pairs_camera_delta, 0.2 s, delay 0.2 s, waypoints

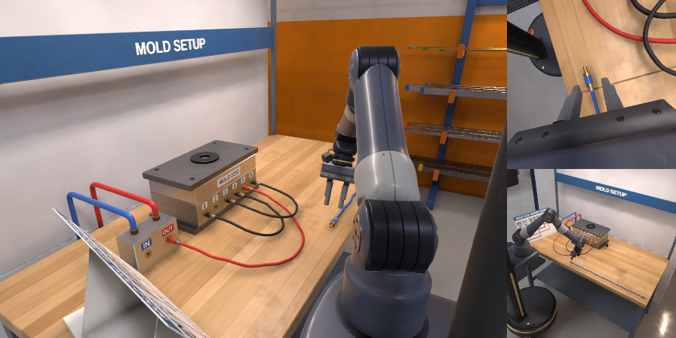R 253 107 1068, -18 98 6, -84 -19 51, 34. Base. Camera 588, -3 -92 -39

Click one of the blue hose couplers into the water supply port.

position x=+6 y=+6 z=+7 rotation rx=-0.8 ry=-1.0 rz=+0.2 | base forward=+0 left=+1 turn_left=+0.0
